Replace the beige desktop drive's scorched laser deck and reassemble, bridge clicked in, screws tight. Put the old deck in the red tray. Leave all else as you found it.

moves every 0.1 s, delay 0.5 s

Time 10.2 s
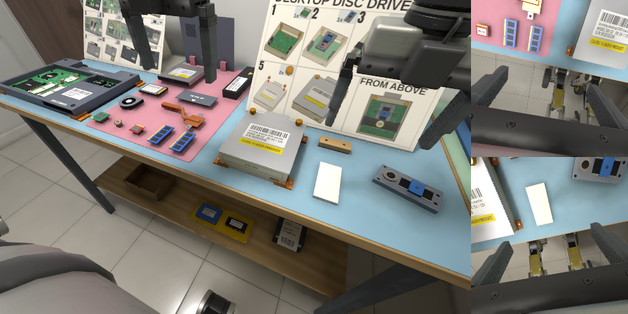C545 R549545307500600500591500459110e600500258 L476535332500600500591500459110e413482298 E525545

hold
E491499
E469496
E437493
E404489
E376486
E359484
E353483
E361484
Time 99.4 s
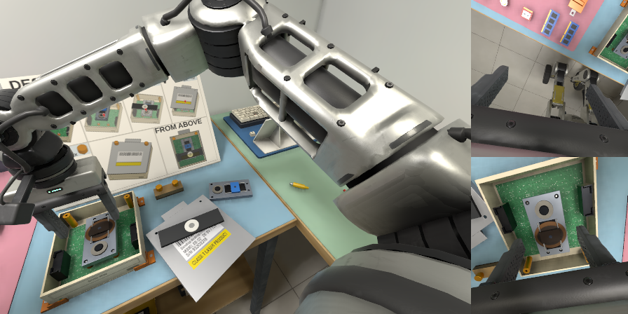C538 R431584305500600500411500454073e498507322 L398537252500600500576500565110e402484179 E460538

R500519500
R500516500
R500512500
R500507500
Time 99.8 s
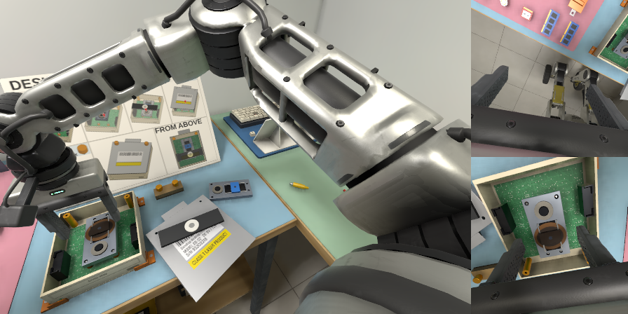C538 R432587306500600500411500454073e498509323 L398537252500600500576500565110e402484179 E460538

hold
hold
R500500500501500500460
R500500500501500500460
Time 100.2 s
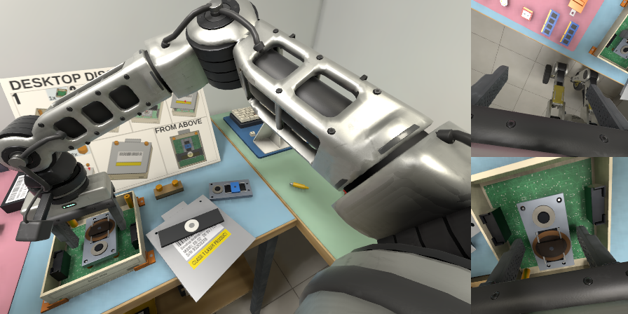C538 R432594306500600500411500454073e496512323 L398537251500600500576500565110e402484179 E460538

R500500500500500500460
R500500500500500500490
R500500500500500500490
R500500500500500500490
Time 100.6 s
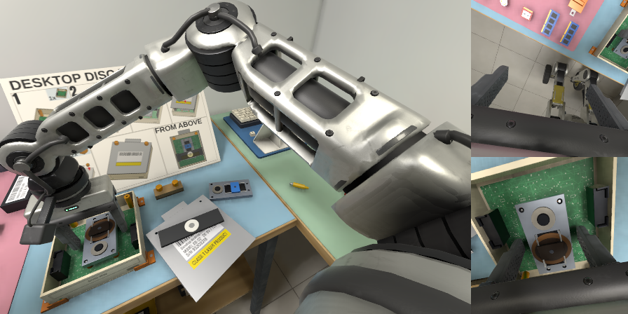C538 R432595306500600500411500454058e496512323 L398537251500600500576500565110e402484179 E460538

hold
hold
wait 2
R500486500
R501471501
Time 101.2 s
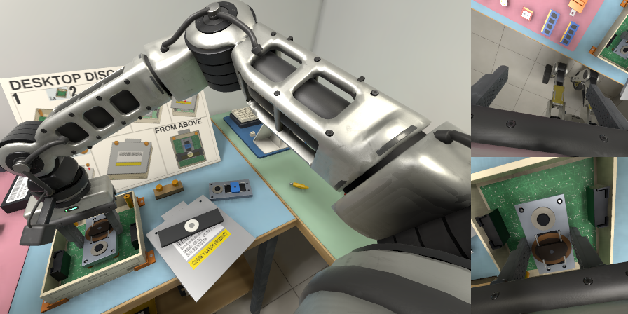C538 R432595306500600500411500454055e496512323 L398537251500600500576500565110e402484179 E460538

R510461506
R521462513e526476507
R535475521e537480513
R545491527
R551500531
R552501532
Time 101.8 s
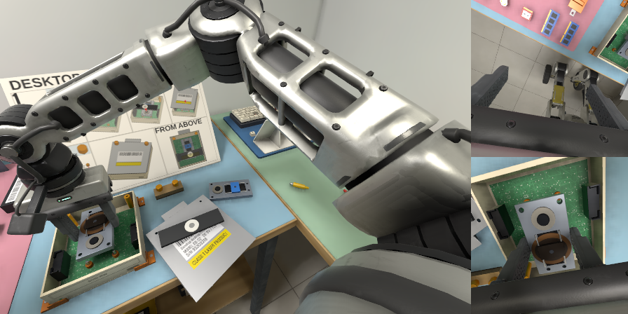C538 R433585307500600501411500454055e500507324 L398537252500600500576500565110e402484179 E460538

R551500531
R551500530
R551500531
R551500531
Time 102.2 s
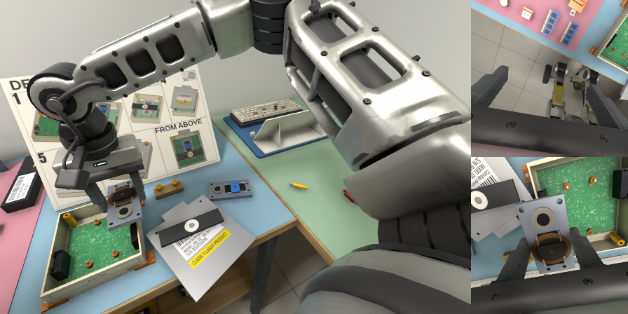C538 R451578317499600500411499454055e519502331 L398537251500600500576500565110e402484179 E460538

R551500531e554518500
R551500531e553522497
R551500530e551528494
R552499530e548526489
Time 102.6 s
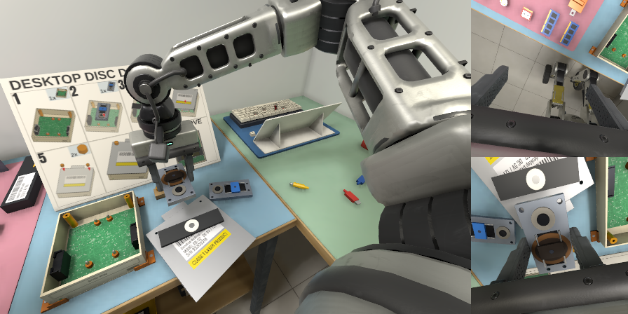C538 R473579331499600500411499454055e542504335 L398537251500600500576500565110e402484179 E460538

R553500529e544522485
R553500527
R554499525
R555499525
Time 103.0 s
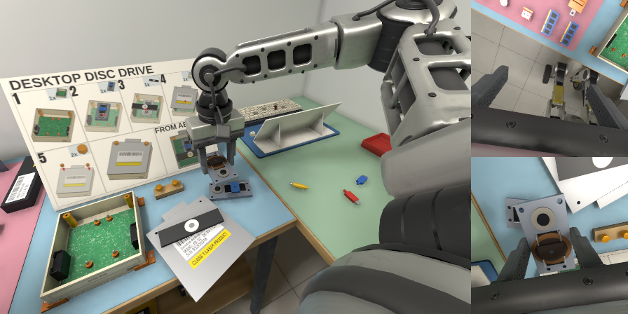C538 R494579344499600500411499454055e565513334 L398537251500600500576500565110e402484179 E460538

R556499523
R556500521
R557499519
R558499517
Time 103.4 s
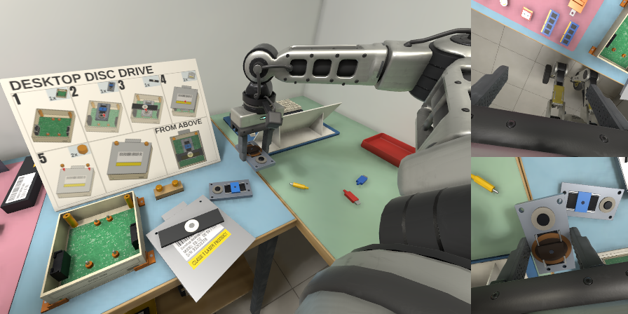C538 R517579355499600500411499454055e584523327 L398537251500600500576500565110e402484179 E460538

R558499515e515522480
R558499514e511520484
R558499513
R559499512
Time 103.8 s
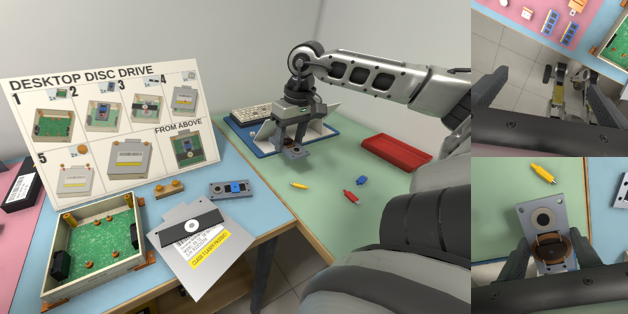C538 R541579364499600500411499454055e595534318 L398537251500600500576500565110e402484179 E460538

R559499512
R559499512
R560499512
R560499512
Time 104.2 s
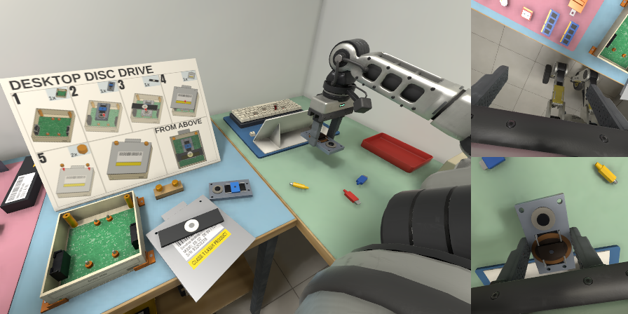C538 R565578370499600500411499454055e601542310 L398537251500600500576500565110e402484179 E460538

R559498512
R557498512
R553500511
R546502510
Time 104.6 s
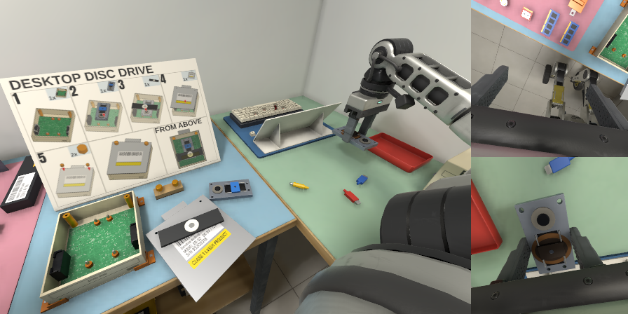C538 R590579375499600500411499454055e603543306 L398537251500600500576500565110e402484179 E460538

R529507507
R514511504
R504508503
R501503502
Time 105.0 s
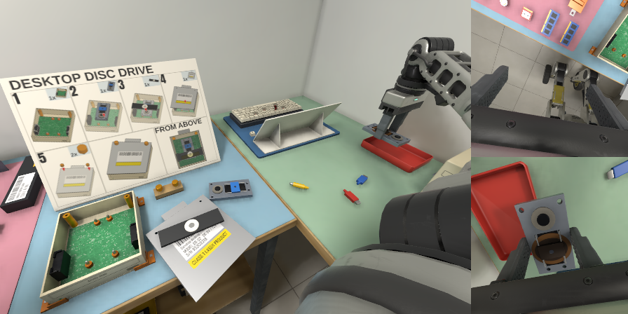C538 R615579379499600499411499454055e601539310 L398537251500600500576500565110e402484179 E460538

hold
hold
R504508501
R507516502500499500500
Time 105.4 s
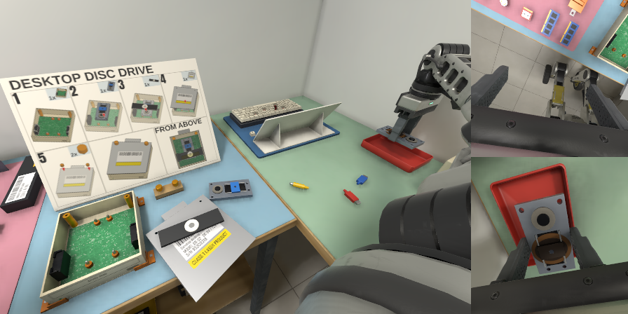C538 R623583380500600500411500454055e599536313 L398537251500600500576500565110e402484179 E460538

R507521501
R505522501501499500500
R503519501
R502515500
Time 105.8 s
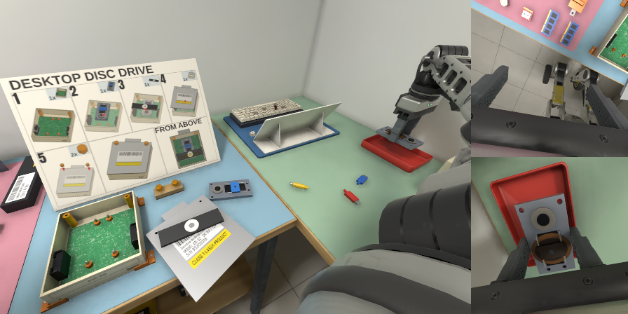C538 R623584381500600500411500454055e599536314 L398537252500600500576500565110e402484179 E460538

R501511500
R501508500
R500504500
hold
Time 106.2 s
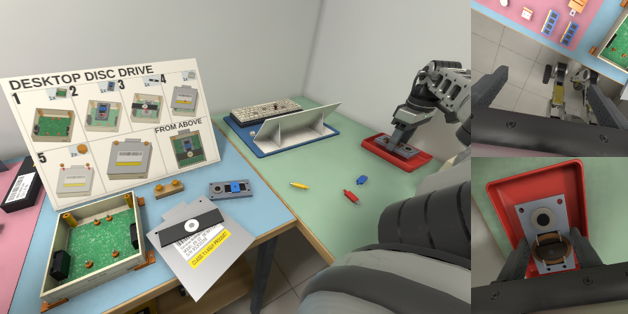C538 R626593381500600500412500453055e598536315 L398537252500600500576500565110e402484179 E460538

hold
hold
R500501501500500500513
hold
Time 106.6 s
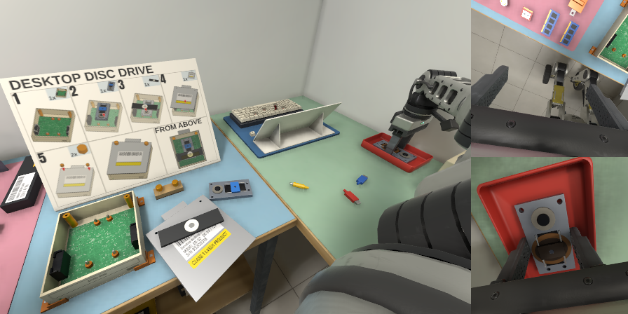C538 R626597381500600500412500453055e597536315 L398537252500600500576500565110e402484179 E460538

hold
hold
R500493500
R500481500
R494469499500498500500
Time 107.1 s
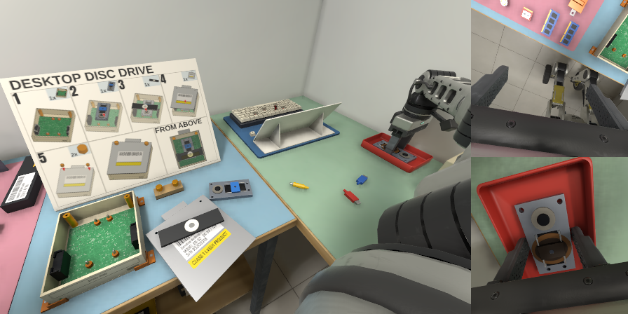C538 R626597381500600500412500453068e597536316 L398537251500600500576500565110e402484179 E460538

R485461497500496500500
R472466494500493500500
R457482492500489499500e512513482
R446496490499486499500e510514482
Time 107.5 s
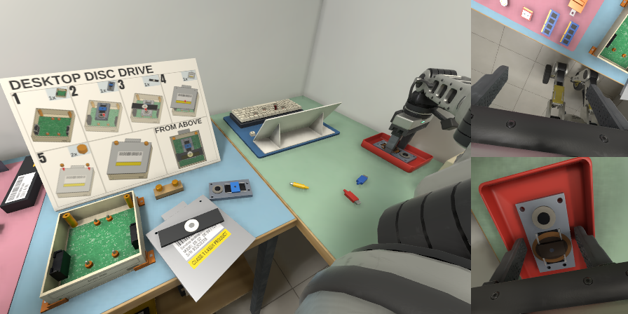C538 R626593381500600500412500453068e597535315 L398537251500600500576500565110e402484179 E460538

R442501489499485500500e506513488
R442501488499485501500
R442500489499485501500
R442501488499485501500
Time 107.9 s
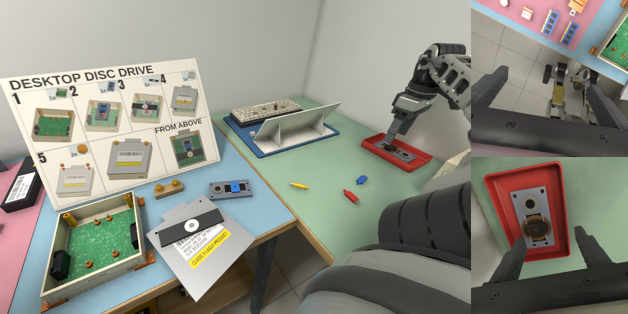C538 R615581379500600501417501444068e602539309 L398537252500600500576500565110e402484180 E460538

R441501487499485501500
R442501485499485501503
R442501484500485501500e495498508
R443501482499485501500
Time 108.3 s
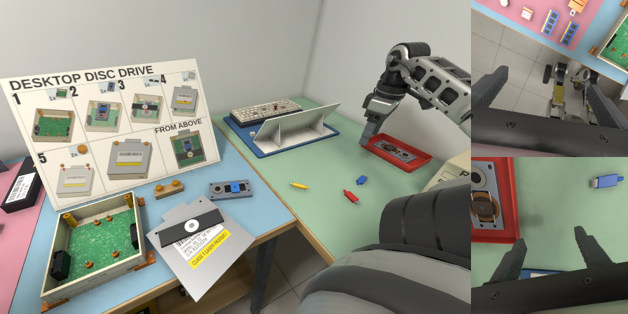C538 R591581375501600501431501427068e604542306 L398537252500600500576500565110e402484179 E460538

R443501482499485501500
R443501480499484501500
R444501479499484501500
R445501479499485500500
